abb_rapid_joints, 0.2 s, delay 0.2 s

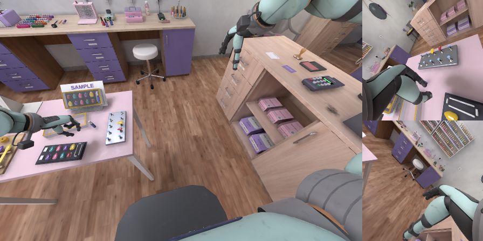R joints 127 90 -99 117 -114 79 -147, 500 -266 323, 0 0 -100, 100 0 0, 81, tips 13 -10 103, 18 89 104, 3 90 105. L joints 36 83 -35 105 108 -55 -4, 486 338 76, -2 1 -100, -73 68 2, 7, tips 13 -25 104, 13 -52 105, 5 -37 58. Torso joints 216. Base. Camera 151 -18 528, 55 -16 -82, -23 -97 4
T_ROB_R: MoveAbsJ [127.4,90.2,-98.7,116.8,-114.5,79.2,-147.4], vmax, fine, tool0;
T_ROB_R: g_MoveTo 80.6;
T_ROB_R: Set_thumb [12.6,-10.3,103.3];
T_ROB_R: Set_index [17.8,89.0,104.3];
T_ROB_R: Set_middle [3.4,89.6,105.3];
T_ROB_L: MoveAbsJ [35.8,83.3,-35.3,105.4,108.3,-54.8,-4.1], vmax, fine, tool0;
T_ROB_L: g_MoveTo 6.6;
T_ROB_L: Set_thumb [12.5,-25.2,104.2];
T_ROB_L: Set_index [13.3,-51.8,105.1];
T_ROB_L: Set_middle [5.3,-37.0,57.5];
Set_torso [216.3];
Set_base [0.0,0.0,0.0];

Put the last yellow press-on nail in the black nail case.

T_ROB_R: MoveAbsJ [127.4,90.2,-98.7,116.8,-114.5,79.1,-147.4], vmax, fine, tool0;
T_ROB_L: MoveAbsJ [48.1,70.2,-45.1,118.0,69.1,-75.9,72.3], vmax, fine, tool0;
T_ROB_L: g_MoveTo 6.5;
T_ROB_L: Set_thumb [12.6,-25.1,104.2];
T_ROB_L: Set_index [13.3,-52.0,105.1];
T_ROB_L: Set_middle [5.2,-36.9,57.9];
Set_base [0.0,0.1,0.0];
